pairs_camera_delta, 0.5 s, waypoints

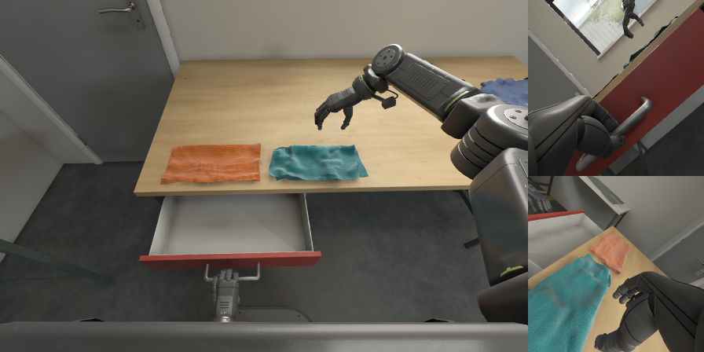R 200 -147 652, 0 58 81, -100 -4 2, 56, tips 12 5 104, 17 73 106, 3 74 105, -11 74 102, -23 75 92. L -78 278 593, -2 1 100, 1 100 0, 0, tips 13 -37 103, 15 -48 105, 3 -45 105, -10 -50 102, -24 -51 92. Base. Head 0 54. Camera 1359, 0 -58 -82

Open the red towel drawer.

R: position x=+0 y=+0 z=-1 rotation rx=+0.1 ry=+0.0 rz=+0.0 grip=+1 thumb thumb_x=+0 thumb_y=+0 thumb_z=+0 index index_x=+0 index_y=+0 index_z=+0 middle middle_x=+0 middle_y=+0 middle_z=+0 ring ring_x=+0 ring_y=+0 ring_z=+0 little little_x=+0 little_y=+0 little_z=+0 | L: position x=+1 y=+16 z=-15 rotation rx=+0.1 ry=+0.2 rz=-0.6 thumb thumb_x=+5 thumb_y=-28 thumb_z=-18 index index_x=+1 index_y=+19 index_z=-9 middle middle_x=+1 middle_y=+9 middle_z=-5 ring ring_x=+1 ring_y=+5 ring_z=-2 little little_x=+1 little_y=+5 little_z=-1 | base forward=+0 left=+0 turn_left=+0.0
